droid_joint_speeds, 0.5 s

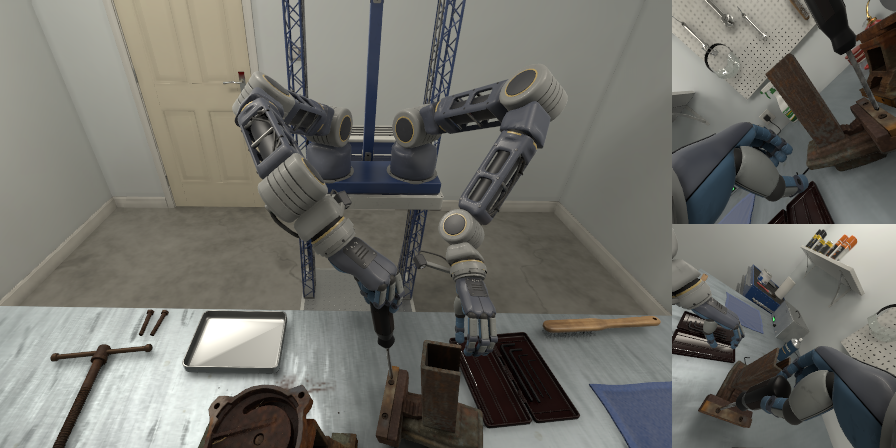R joints 27 63 60 60 -14 48 -48, 870 -34 271, 2 20 -98, 57 80 17, 14, tips 13 21 104, 13 58 105, 5 38 53, -9 36 47. L joints 36 60 47 107 18 -42 -45, 837 133 131, 42 -7 -90, -90 -9 -42, 30, tips 13 -18 105, 18 -61 105, 3 -60 105, -10 -61 102. Torso joints 674. Camera 1237 -98 667, -82 -1 -57, -2 100 0

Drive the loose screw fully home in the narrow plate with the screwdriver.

[-0.17, 0.20, 0.11, -0.50, -0.02, 0.57, -0.52, 1.00, 0.003, 0.000, 0.000, 0.000, 0.000, 0.000, 0.000, 0.000, 0.000, 0.000, 0.000, 0.000, 0.00, 0.00, 0.00, 0.00, 0.00, 0.00, 0.00, 0.62, 0.000, 0.000, 0.000, 0.000, 0.000, 0.000, 0.000, 0.000, 0.000, 0.000, 0.000, 0.000, 0.000]
